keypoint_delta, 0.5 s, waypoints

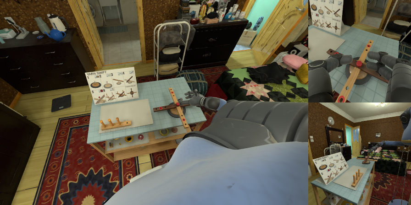R 220 728 604, -50 57 66, 81 3 59, 36, tips 0 -30 159, 15 28 160, -15 28 160. Base. Head -34 52. Camera 941, 0 79 61, 100 0 0

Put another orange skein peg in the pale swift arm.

R326500460475501455455501476t500500500i500500500m500501500 B500500500
